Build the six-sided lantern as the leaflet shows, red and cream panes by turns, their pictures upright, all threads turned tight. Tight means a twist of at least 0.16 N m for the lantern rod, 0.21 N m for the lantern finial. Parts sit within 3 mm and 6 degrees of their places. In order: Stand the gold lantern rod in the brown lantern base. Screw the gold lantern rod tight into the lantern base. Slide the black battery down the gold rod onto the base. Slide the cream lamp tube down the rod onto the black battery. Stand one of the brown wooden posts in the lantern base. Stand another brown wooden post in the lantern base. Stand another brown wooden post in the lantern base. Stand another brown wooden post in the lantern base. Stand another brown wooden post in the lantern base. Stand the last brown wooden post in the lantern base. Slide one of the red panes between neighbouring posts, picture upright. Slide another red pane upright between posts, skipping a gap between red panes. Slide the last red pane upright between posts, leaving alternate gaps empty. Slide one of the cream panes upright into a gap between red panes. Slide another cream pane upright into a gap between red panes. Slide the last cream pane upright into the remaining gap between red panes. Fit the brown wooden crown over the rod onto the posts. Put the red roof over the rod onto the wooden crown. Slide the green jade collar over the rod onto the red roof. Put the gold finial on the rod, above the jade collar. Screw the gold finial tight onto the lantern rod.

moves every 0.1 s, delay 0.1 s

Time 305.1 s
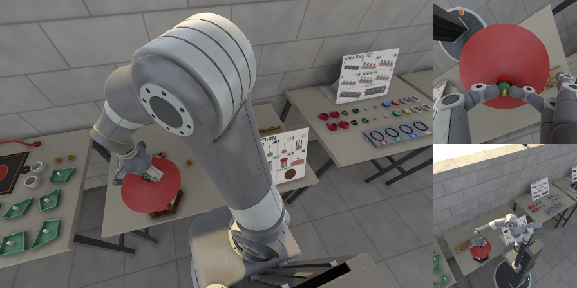C554 R430665329501600501405500532016t500478657i530607670m500517660r470608670e495531293

Rt500496500m500502500
Rt500496499m500503500
Rt500493500i500506495m500508500r500507495
Rt500496501i500509493m500510501r500510492
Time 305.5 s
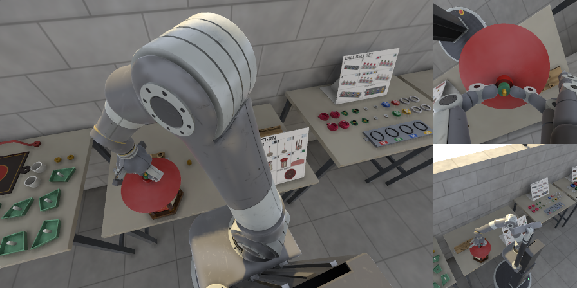C554 R430665329500600501405500532022t500474657i530612667m500520659r470611668e495531292

Rt500499501i500510492m500509501
Ri500507494r500505496
Ri500504496m500500501r500508493
Rm500498500
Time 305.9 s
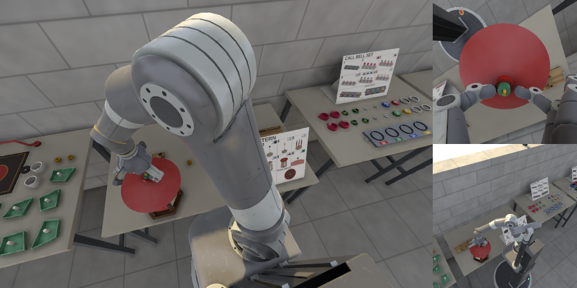C554 R430665329501600501405500532035t500471657i530622660m500529660r470617663e495531292

R500499500i500502498m500497500r500505496
hold
R500497500
R500488500
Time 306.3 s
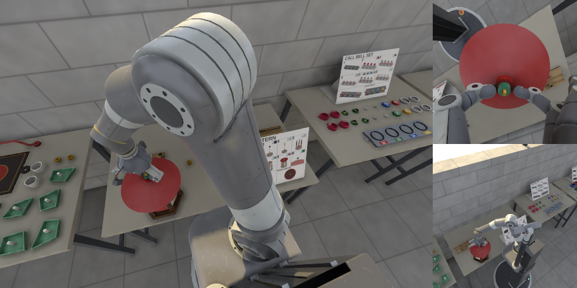C554 R430665329501600501405500532032t500471658i530624657m500527660r470624658e496531292

R501479502499501500500t500496500m500504500
R504478506499503500500
R508483513499505500500t500496500
R513495523499508500500
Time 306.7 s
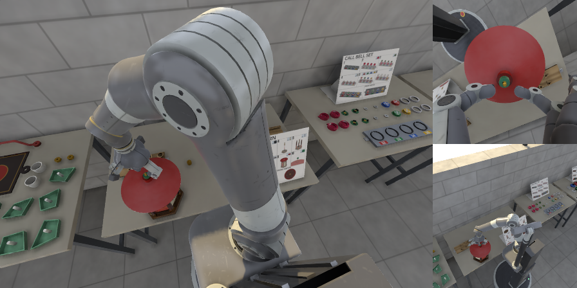C554 R431658330500600500406500534037t500469658i530624657m500529660r470624657e500530291

R517507532498511501500
R521519538498514502500
R523529542498515502500
R524534543498516502500
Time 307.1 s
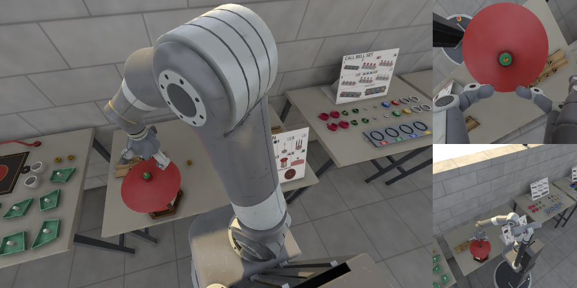C554 R438660343498600498413500549040t500467658i530624657m500531660r470625657e500530295

R523536542499515502500
R522539540499514502500
R521542537499514502500
R520545535500513502500
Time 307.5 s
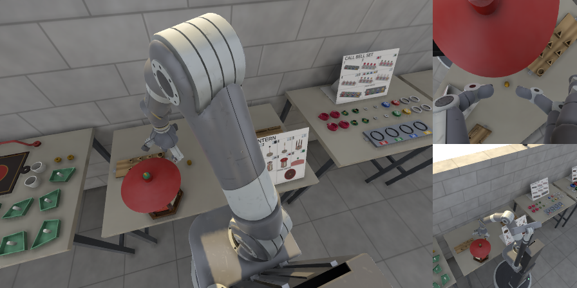C554 R448676362495600495427500568040t500467658i530624657m500531660r470625657e493537310

R518547532500512502500
R515549526500510502500
R512551522501508502500
R509550516501506502500
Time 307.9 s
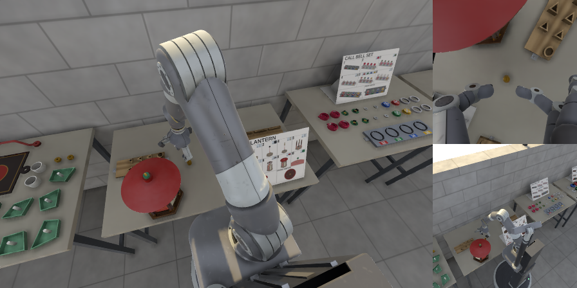C554 R456697376492600494440500580040t500467658i530624657m500531660r470625657e489549327

R506544509501504501500
R502532504
R499521500
R499512499
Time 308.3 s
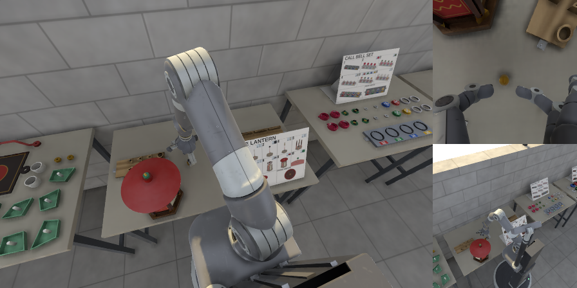C554 R459716381491599495446499584040t500467658i530624657m500531660r470625657e486562340

R500506500
R500503500
hold
hold
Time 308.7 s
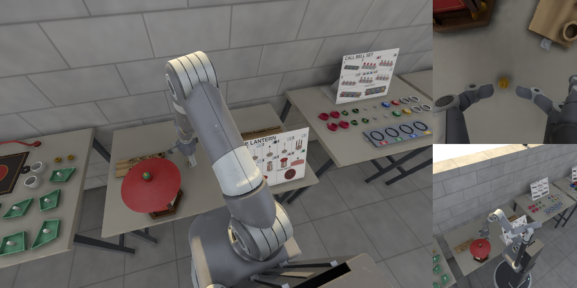C554 R458720381491599496446499584040t500467658i530624657m500531660r470625657e486564342

hold
R501512501500500501500
R503523502
R503525501
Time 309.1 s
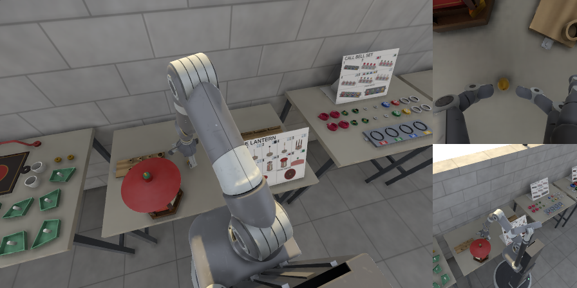C554 R459724382490599496446498584040t500467658i530624657m500531660r470625657e486566344

R501520500t500507500m500495500
R500514499t500514500m500488500
R500508500m500488500
R500503500t500501499i500500501m500497498r500499500
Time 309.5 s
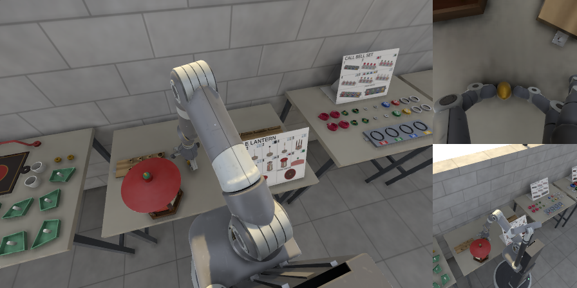C554 R459732381490599495446498584026t500475658i530624657m500524661r470625657e486573348

Rt500502497i500496504m500492494r500496503
Rt500508494i500493506m500483489r500493506
Rt500513492i500493506m500479487r500492506
Ri500492506m500481490r500492506
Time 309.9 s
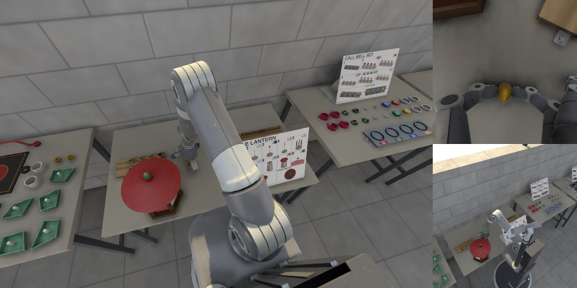C554 R459732382490599496446498584021t500476656i530620661m500521658r470620661e486573349

Rt500515494i500492506m500478489r500492506
Ri500492506r500492506
Ri500492505m500477488
R500498500i500492505r500492505
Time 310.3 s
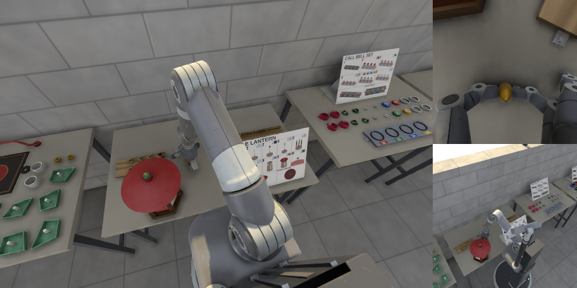C554 R459732382490599496446497584020t500478656i530611668m500521659r470616664e486573349

R500488499i500492505m500476487r500492505e496492492
R500476499i500492505r500492505e498482486
R497460500500497500500i500494503r500492505
R495449499500494499500i500497501r500492505
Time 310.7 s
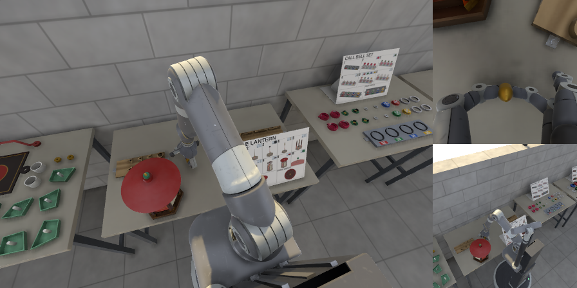C554 R459724381490599496445498584019t500478656i530602674m500521659r470608669e486569345

R489444497499489499500i500498500r500492505
R483443495499484499500i500497501r500491504
R478446494499478499500i500496502r500493503
R473451493499473499500
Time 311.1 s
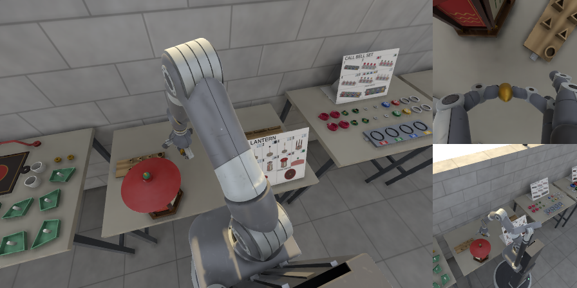C554 R453700380491599494430498571019t500478656i530598675m500521659r470597675e488554333

R470460492499471499500
R469467491499469499500
R469472491499469499500
R470475491499469499500
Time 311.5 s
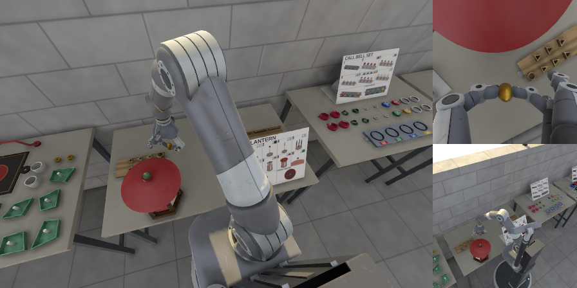C554 R440683376496599491405499532019t500478656i530595676m500521659r470595676e489547325

R473477489499469499500
R477478487499470499500
R480478484500470499500
R483477483500470499500
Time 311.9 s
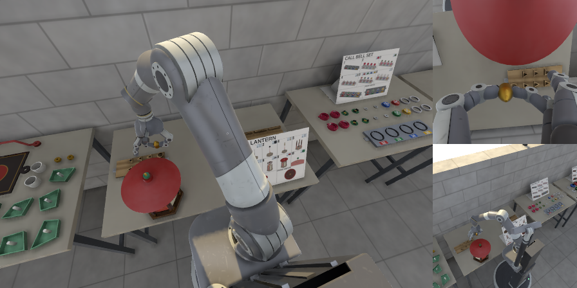C554 R429672370502599489401500485019t500478656i530595676m500521659r470595676e488547323

R487477481500470499500
R490478479500470499500
R494478477500470499500
R497477476500470499500
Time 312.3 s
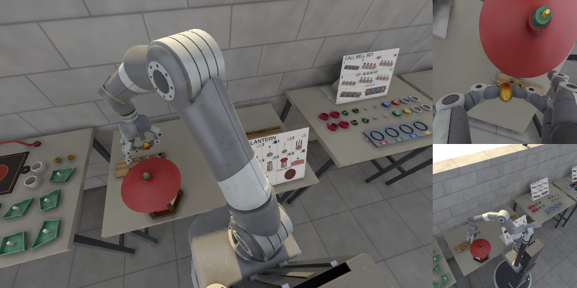C554 R424662361508599492419502441019t500478656i530595676m500521659r470595676e488544319

R501477474500470499500
R504478472500470499500
R507478470500470499500
R509478469500470499500
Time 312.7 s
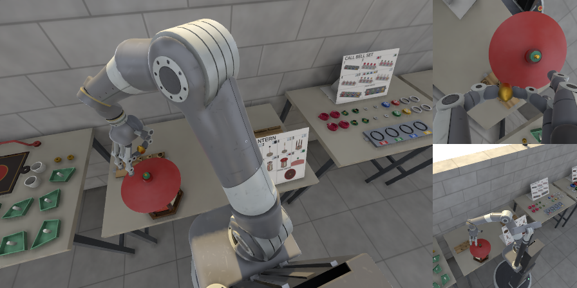C554 R425652349511599497456503410019t500478656i530595676m500521659r470595676e493538311

R509481469500470499500
R509486469500471499500
R508494472500473499500
R508503476500476500500
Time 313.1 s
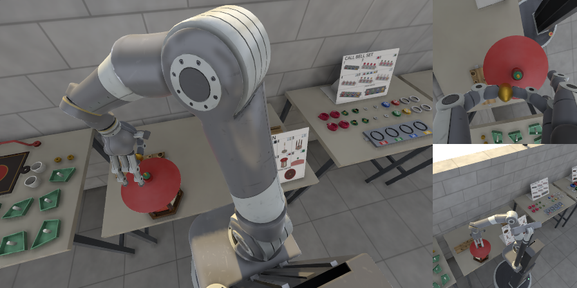C554 R429645336512599504501504400019t500478656i530595676m500521659r470595676e501532301

R506514483500482500500
R504521488500489499500
R501522494500494500500
R500518498
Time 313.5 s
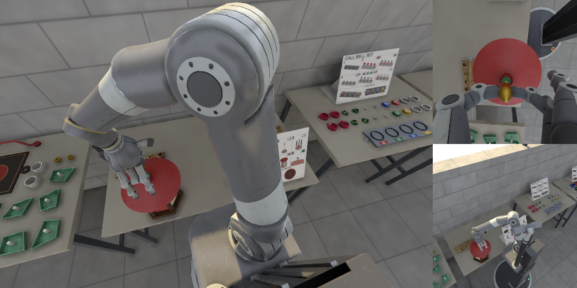C554 R431652329511599507525504403019t500478656i530595676m500521659r470595676e503530297

R501511499499500500500
R501506500
hold
R500501500
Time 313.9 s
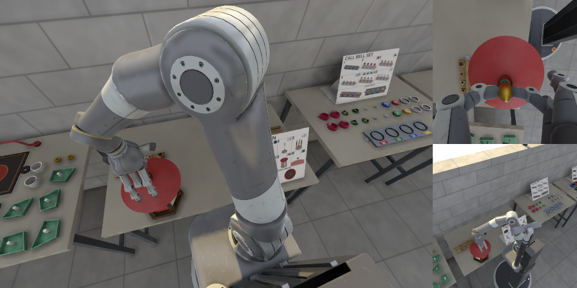C554 R431657329511599507526504403019t500478656i530595676m500521659r470595676e501531300

hold
hold
hold
R500500500498500502500
R500502501495500503500e501500501
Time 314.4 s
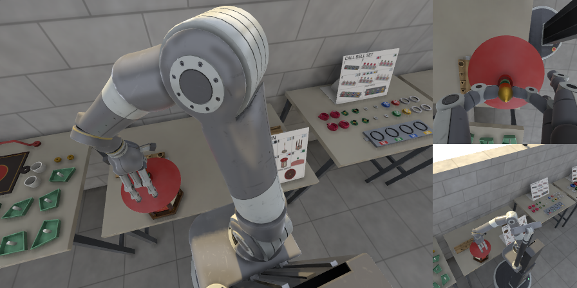C554 R431657329511599507526504403019t500478656i530595676m500521659r470595676e501531300

R500504502495500502500
R499506501497500501500
R500506500499500501500
R501505500
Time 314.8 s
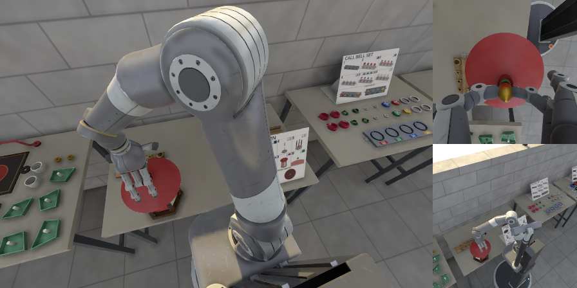C554 R431659329508600501526498403019t500478656i530595676m500521659r470595676e500532301

R501503500
R500501500
hold
hold
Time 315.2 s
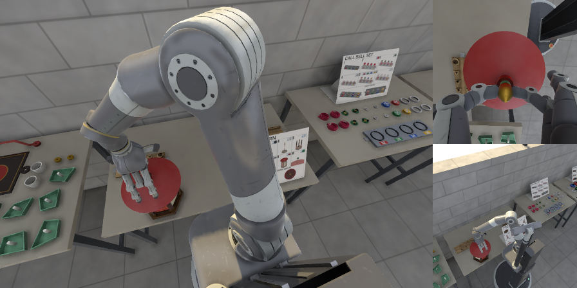C554 R431661329508600500526498403019t500478656i530595676m500521659r470595676e500532302

R501499500500514501500
R501499500499530502500
R501499499499542502500
R501499499500550503500
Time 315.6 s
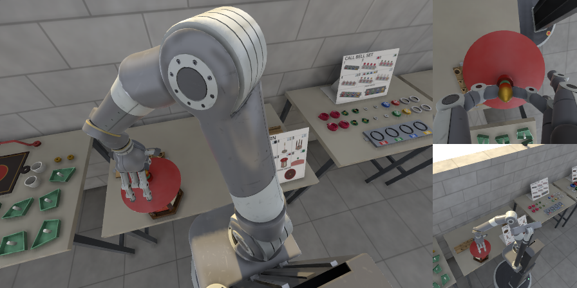C554 R431661329506600497495497400019t500478656i530595676m500521659r470595676e500532302

R501500499501552503500
R501499499501550502500
R501499499501548502500
R501500498502546502500
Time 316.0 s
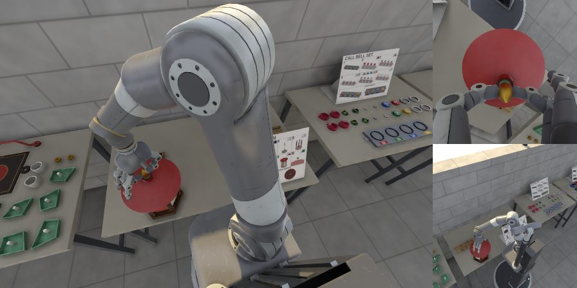C554 R431661328500600496426497433019t500478656i530595676m500521659r470595676e501531298

R500499498502545501500
R500499498501546500500
R500500499500546499500
R500499499500546499500
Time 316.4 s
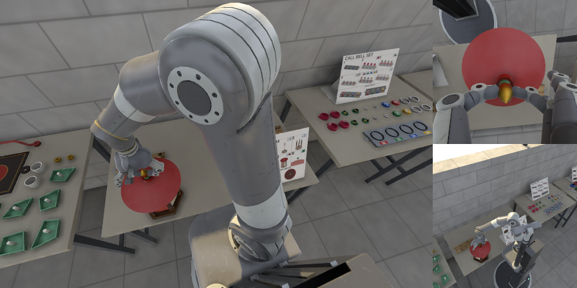C554 R431661328497600499400497499019t500478656i530595676m500521659r470595676e502530294

R500499499500547499500
R499500499500547500500
R499500499501547500500t500512494m500477488
R499499499500547499500
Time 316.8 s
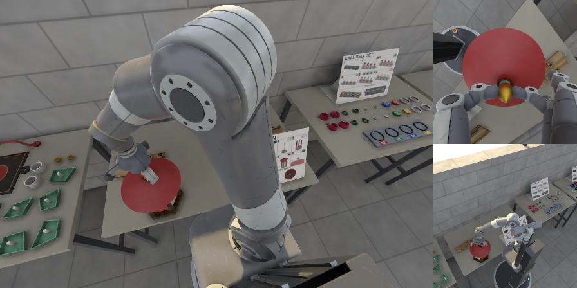C554 R430661328498600501425498566019t500478656i530595676m500521659r470595676e500530293

R499500499500547499500
R499500500500548500500
R499500499500548500500
R499500500500549500500
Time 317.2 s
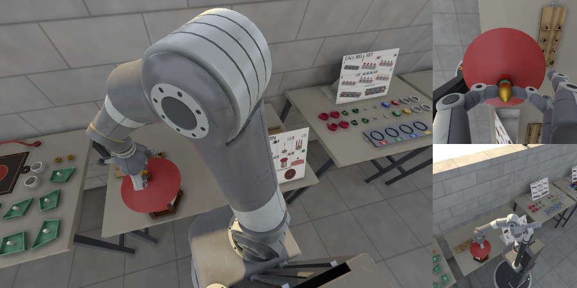C554 R430661328499600502490498599019t500478656i530595676m500521659r470595676e499530291

R499499500500549500500
R500499500500550500500
R500500501499549500500
R500500501499543500500e493502494
